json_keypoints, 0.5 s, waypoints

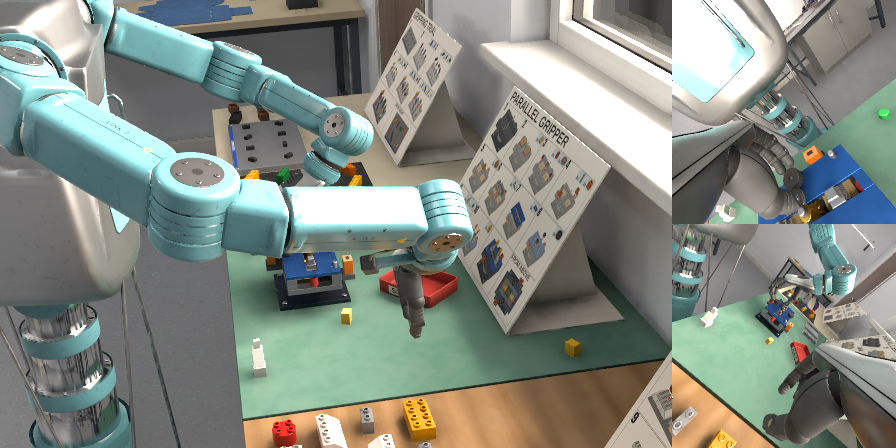R 524 -320 133, 0 0 -100, 2 100 0, 18, tips 15 24 124, 15 70 126, 6 43 74. L 387 32 92, -4 -1 -100, 99 12 -4, 30, tips 16 -24 124, 24 -69 125, 7 -69 125. Base. Camera 305 -1354 773, 11 90 -42, 99 -15 -6
{"right": {"points": [524.0, -319.7, 253.2, 523.3, -338.8, 133.2, 524.0, -300.6, 133.2], "thumb": [14.9, 23.5, 123.9], "index": [15.1, 70.1, 125.6], "middle": [6.1, 43.4, 74.3]}, "left": {"points": [392.4, 32.7, 211.4, 412.0, 35.0, 90.5, 362.7, 29.0, 92.6], "thumb": [15.7, -24.4, 124.3], "index": [23.8, -68.8, 125.0], "middle": [6.7, -69.4, 125.2]}, "base": [0.0, 0.0, 0.000]}

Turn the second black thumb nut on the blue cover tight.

{"right": {"points": [523.9, -319.1, 253.0, 523.1, -338.2, 133.0, 523.8, -300.2, 133.0], "thumb": [15.1, 23.3, 124.0], "index": [15.0, 69.9, 125.6], "middle": [5.7, 43.5, 73.8]}, "left": {"points": [388.5, 38.2, 212.7, 396.6, 55.8, 91.7, 376.0, 10.6, 94.0], "thumb": [16.0, -24.6, 124.4], "middle": [6.7, -68.8, 125.2]}}
